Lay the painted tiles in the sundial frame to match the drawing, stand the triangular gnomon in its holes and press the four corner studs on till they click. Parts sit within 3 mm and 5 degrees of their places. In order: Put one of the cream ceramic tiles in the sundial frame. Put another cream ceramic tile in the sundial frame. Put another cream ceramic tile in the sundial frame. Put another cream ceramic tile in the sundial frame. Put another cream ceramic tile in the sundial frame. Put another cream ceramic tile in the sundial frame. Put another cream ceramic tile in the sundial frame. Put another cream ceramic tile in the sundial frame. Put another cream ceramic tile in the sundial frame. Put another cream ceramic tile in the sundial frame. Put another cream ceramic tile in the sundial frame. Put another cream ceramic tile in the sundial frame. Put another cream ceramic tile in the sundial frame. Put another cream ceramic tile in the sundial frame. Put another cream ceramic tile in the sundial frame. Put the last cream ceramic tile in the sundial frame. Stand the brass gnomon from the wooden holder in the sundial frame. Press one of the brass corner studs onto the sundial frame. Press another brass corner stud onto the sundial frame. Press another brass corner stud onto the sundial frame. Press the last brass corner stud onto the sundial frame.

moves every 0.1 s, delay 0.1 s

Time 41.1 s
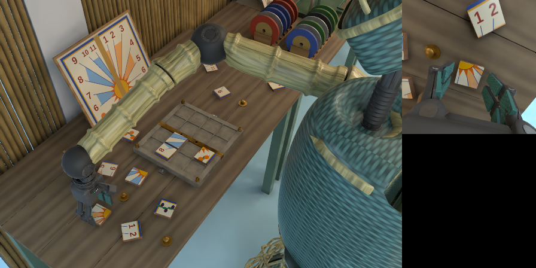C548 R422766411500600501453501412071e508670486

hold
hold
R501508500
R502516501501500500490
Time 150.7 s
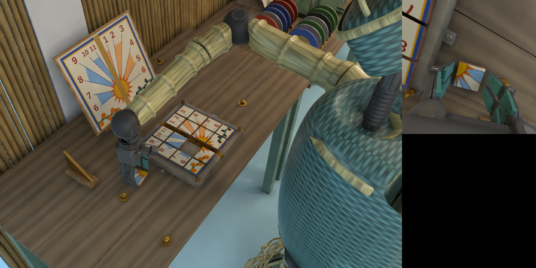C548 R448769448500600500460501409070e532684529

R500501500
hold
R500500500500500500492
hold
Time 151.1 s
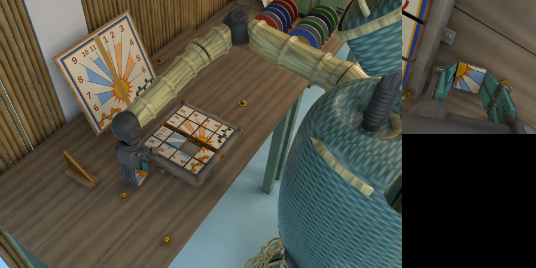C548 R448770448500600500460500408061e532684529

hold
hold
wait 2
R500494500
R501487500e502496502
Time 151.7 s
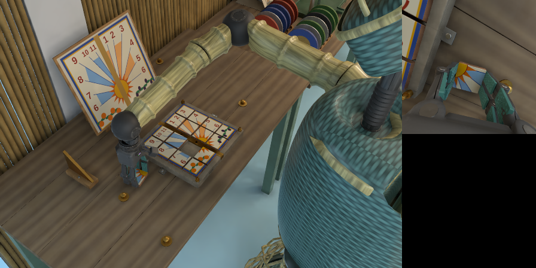C548 R448770448500600500460501408056e532684529

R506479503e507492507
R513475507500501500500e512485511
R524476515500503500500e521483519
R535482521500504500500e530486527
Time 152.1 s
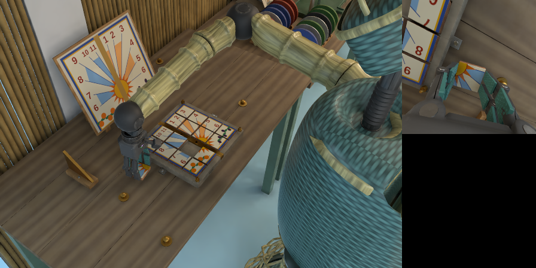C548 R452761450500600501459500409056e535680532

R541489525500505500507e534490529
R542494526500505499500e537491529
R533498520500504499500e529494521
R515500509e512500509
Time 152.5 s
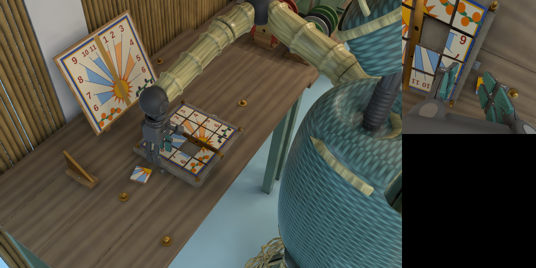C548 R469757461499600501452500412053e550674544

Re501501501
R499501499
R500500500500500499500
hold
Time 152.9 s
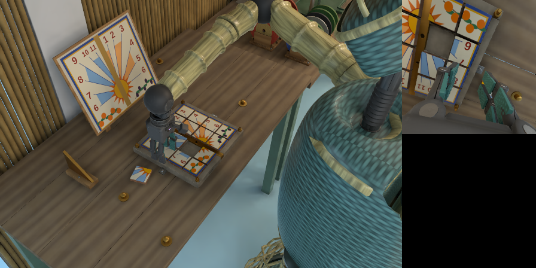C548 R471757462500600501452500413053e553674547

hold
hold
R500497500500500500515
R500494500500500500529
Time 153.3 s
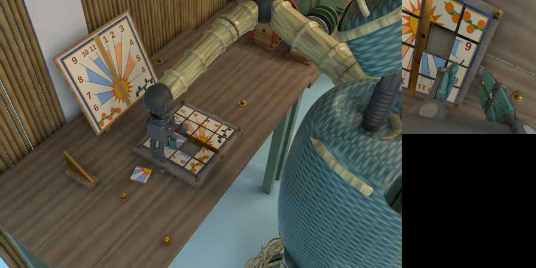C548 R471757462500600501452501413053e553674547

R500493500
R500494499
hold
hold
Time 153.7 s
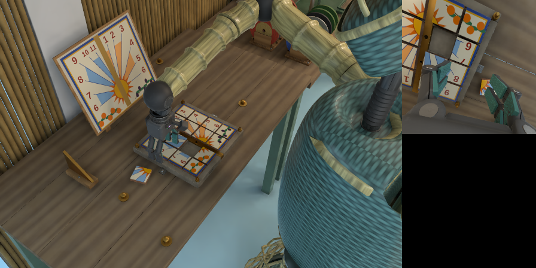C548 R471754462500600501452501413082e553672546

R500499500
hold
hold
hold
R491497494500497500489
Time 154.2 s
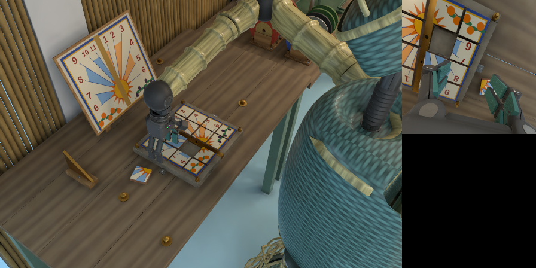C548 R471754462500600501452501413082e553672546

R480494487500494500500e482503487
R468497479500490500500e472506479
R462505476500487500500e467509474
R466519478500489500500e469515475
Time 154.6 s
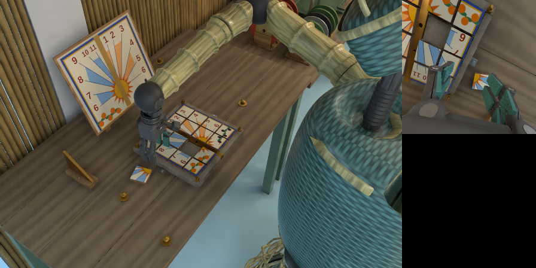C548 R463752457500600500460500409071e546673541

R474531484500492501500e476519480
R486532491500495501500e486520489
R495524497e494516496
R499513499e498508499
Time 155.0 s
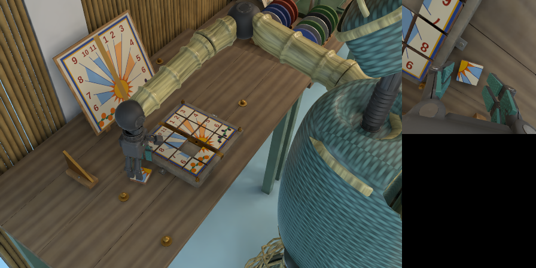C548 R451763450501600500472501404071e535681532

R501505500e500502500
hold
hold
hold
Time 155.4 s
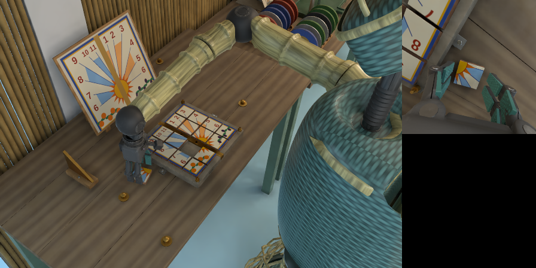C548 R451767450500600500472500404071e535683532

hold
R500506500
R501511500500501500490
R501510500
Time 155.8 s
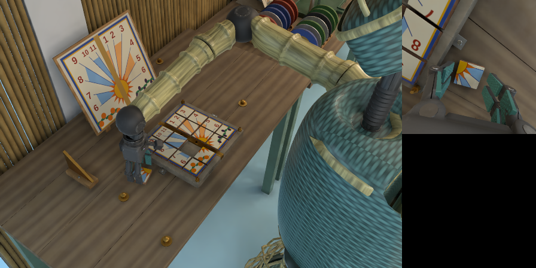C548 R451767450500600500472500404071e535683532

R500504500
hold
R500500499500501500492
hold
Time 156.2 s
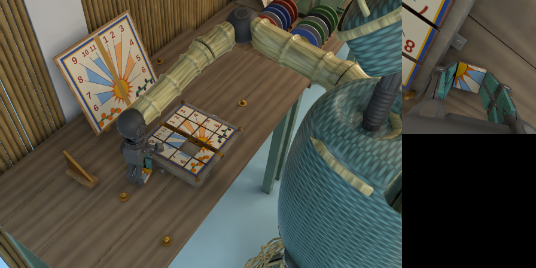C548 R451770450500600500471500404061e535684532

R500500500
hold
hold
R500494500
R501488500e502496502
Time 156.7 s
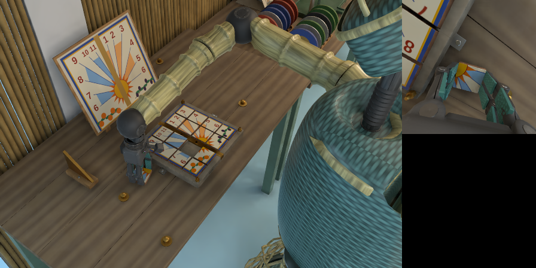C548 R451770450500600500470500404056e535684532

R504480502e506490505
R510475506500502500500e511484509
R521476513500505500500e520484517
R532481520500507500500e528487524
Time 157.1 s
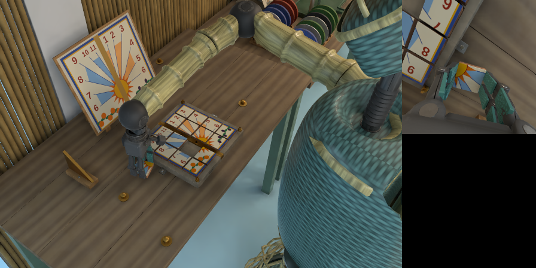C548 R455761452500600500468500405056e537679534

R538488523500507500500e533490527
R540493524500508499500e535493527
R540498524500508499500e535496525
R540500525500508499500e538495525
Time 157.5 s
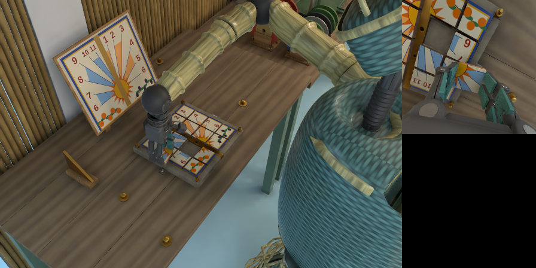C548 R471756462499600500457500410056e551675545

R540501524500509499500e538496523
R537503522500508499500e535500520
R530506518500506499500e529502516
R522510514500505499500e521504511
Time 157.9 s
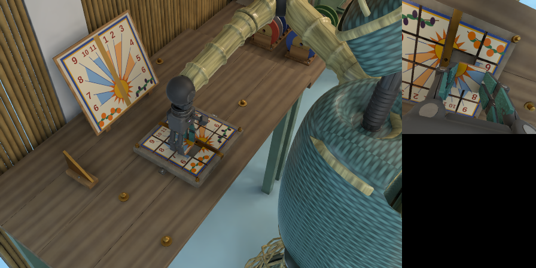C548 R488757472499600500447500415056e568673556

R512512507
R504511502
R500506500
hold
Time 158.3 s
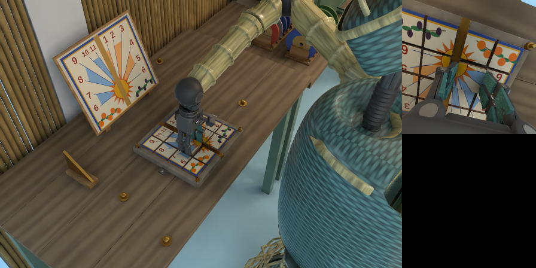C548 R492762475500600500444500417056e574675559

hold
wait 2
R500504499
R500508499
R500506500
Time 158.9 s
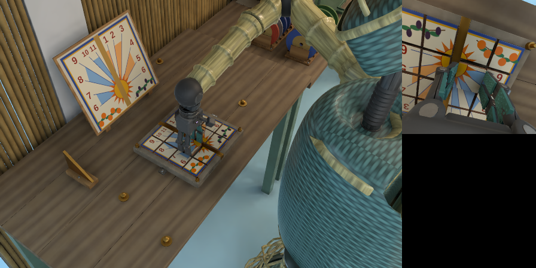C548 R492763475500600500444500417056e573675559

R500502500
hold
hold
R500500499500500500505
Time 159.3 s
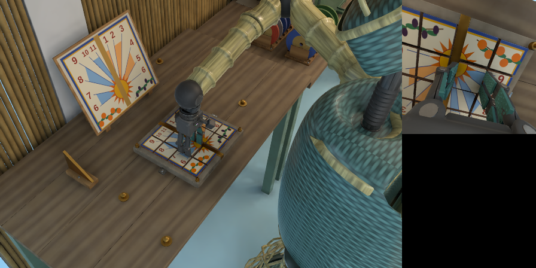C548 R492764475500600500444500417056e573676559

hold
hold
R500500500
R500497500
R500491500e503497501
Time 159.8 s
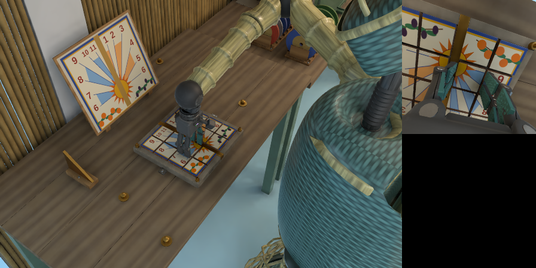C548 R492764475500600500444500417061e573676559

R498481499500502500500e502493500
R493470498500506500500e499484497
R482466496500516500500e490481492
R470469492500529500500e479483486
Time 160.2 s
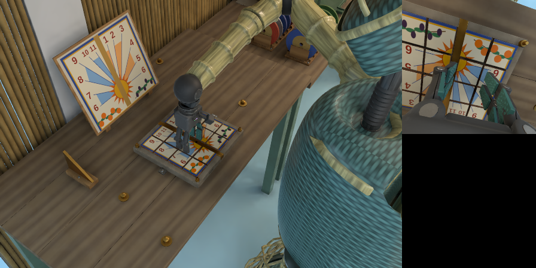C548 R491756475500600500441500419061e573672558

R460476489500538500497e471483481
R456485488500541500500e466489478
R456491489500541500500e466492477
R457496489500542500500e467495477
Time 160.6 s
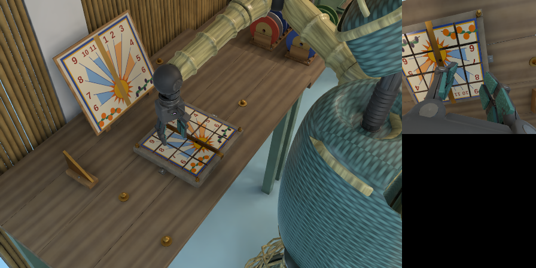C548 R475746470500600500408500460058e562666551

R457500489501542501500e468497476
R456501488501542501500e468496474
R456500488500542501500e470496474
R456500489500542501497e470498473
